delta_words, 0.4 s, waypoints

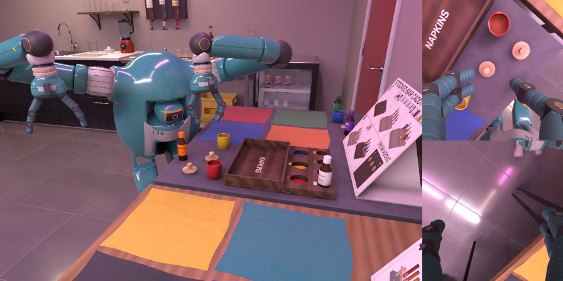R -471 293 856, 0 100 0, 93 0 37, 126, tips 0 -75 146, 12 74 147, -12 74 147. L -21 313 950, 5 100 -7, -96 3 -28, 46, tips 0 32 146, 12 -31 147, -12 -31 147. Base. Camera 485, -1 38 92, 100 2 0

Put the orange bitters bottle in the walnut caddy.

L left 82 down 15 away 44 tipaway 4 cw 4 tipleft 3 close 1t500500500i500500501m500500500 B500500500
